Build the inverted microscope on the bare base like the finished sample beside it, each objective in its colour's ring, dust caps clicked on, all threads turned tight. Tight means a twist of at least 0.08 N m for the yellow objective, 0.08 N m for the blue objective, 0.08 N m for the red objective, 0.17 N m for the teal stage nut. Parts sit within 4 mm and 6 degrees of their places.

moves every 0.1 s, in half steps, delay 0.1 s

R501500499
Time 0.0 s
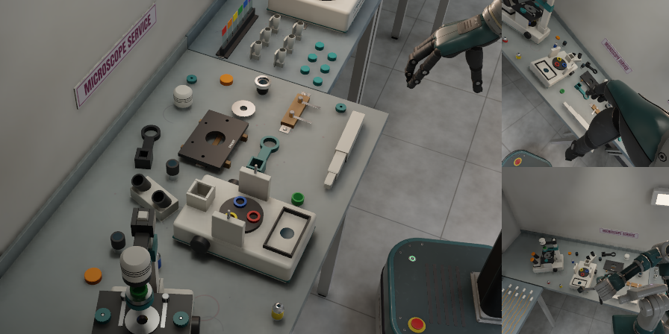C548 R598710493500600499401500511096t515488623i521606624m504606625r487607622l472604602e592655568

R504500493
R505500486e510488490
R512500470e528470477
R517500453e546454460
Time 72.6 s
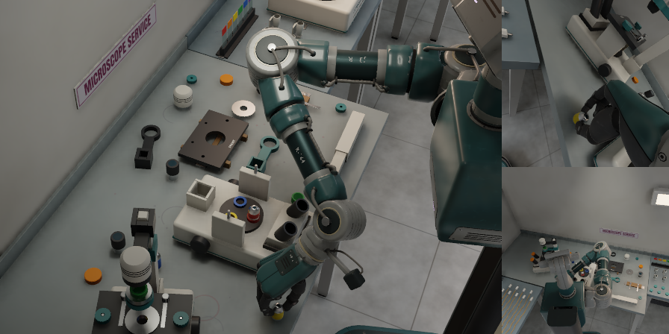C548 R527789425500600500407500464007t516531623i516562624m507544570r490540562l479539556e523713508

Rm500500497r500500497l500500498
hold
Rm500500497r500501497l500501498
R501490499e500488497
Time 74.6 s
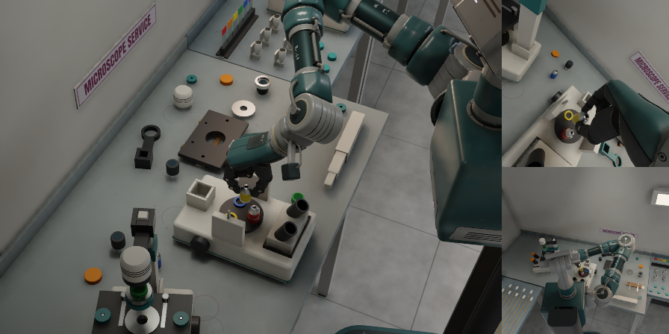C548 R509755467501600501404500526007t516531624i516562624m507545563r490543556l478542551e539689541

R473562511500526500500e483536484
R484552499501516501500e482526481
R494536495
R500518497
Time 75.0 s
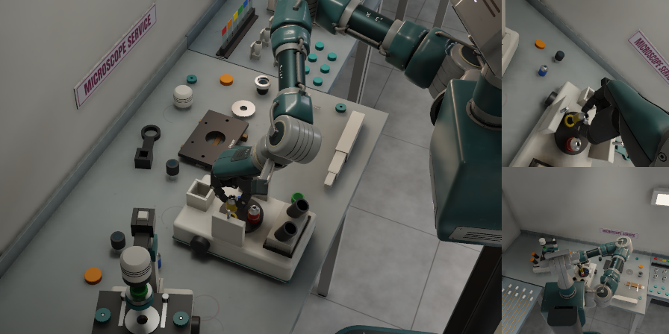C548 R504767470501600501409501541007t516531624i516562624m507545563r490543556l478542551e536696539

R501506499500500500500
hold
hold
hold
hold
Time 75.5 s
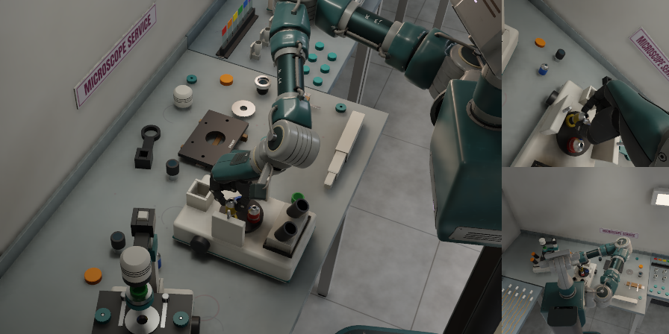C548 R504768470501600501409501541007t516531624i516562624m507545563r490543556l478542551e535698538

R503498497
hold
R501498496
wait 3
R501500499
R501504499
R503508497500498500500
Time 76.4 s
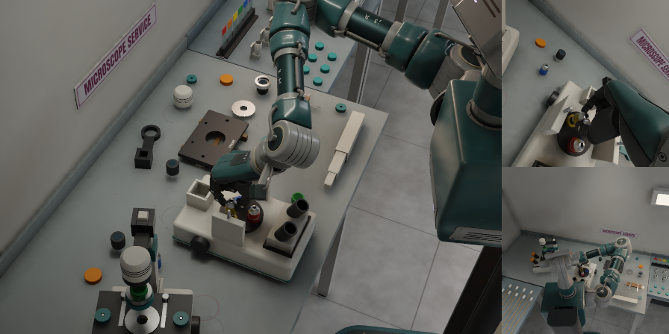C548 R504768469501600501409501541007t516531624i516562624m507545563r490543556l478542551e535698538

R501510496
R501510499
R501508499
R501504499
